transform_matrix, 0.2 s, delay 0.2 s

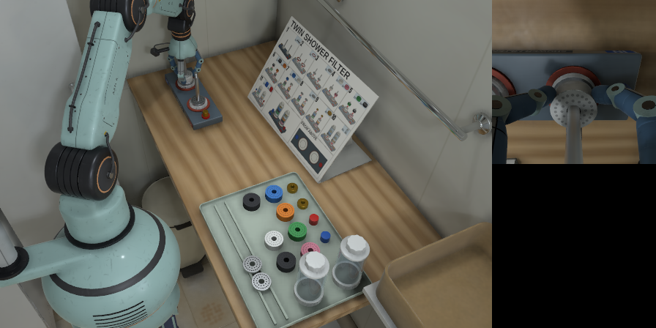R 489 -338 917, 0 1 -100, 92 -40 0, 42, tips 0 -29 146, 25 14 146, -25 14 146. Base. Camera -811 -107 1950, 63 -21 -75, -32 -95 1
matrix: 0.397 0.918 0.003 0.489 0.918 -0.397 0.007 -0.338 0.008 0.000 -1.000 0.917; gripper: 0.042; thumb: 0.000 -0.029 0.146; index: 0.025 0.014 0.146; middle: -0.025 0.014 0.146
base: 0.000 0.000 0.000

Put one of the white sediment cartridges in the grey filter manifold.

matrix: 0.397 0.918 0.004 0.489 0.918 -0.397 0.007 -0.337 0.008 0.001 -1.000 0.918; gripper: 0.044; thumb: 0.000 -0.031 0.146; index: 0.027 0.015 0.146; middle: -0.027 0.016 0.146
